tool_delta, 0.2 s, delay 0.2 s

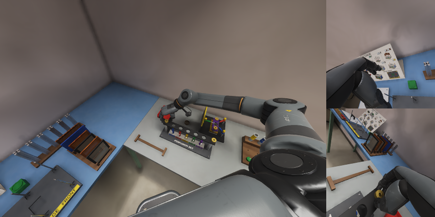R 22 577 418, -4 100 -3, -100 -4 3, 16, tips 16 30 123, 25 63 124, 6 62 125, -13 42 57. L -663 365 27, 0 100 0, 100 0 7, 96, tips 17 13 122, 29 -106 123, 6 -107 125, -18 -107 121. Base. Head -17 48. Camera 721, 0 74 67, 100 0 0

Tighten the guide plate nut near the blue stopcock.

R500499500500500497488t500500500i500501500m500501500r500500500 L500500500 B500500500
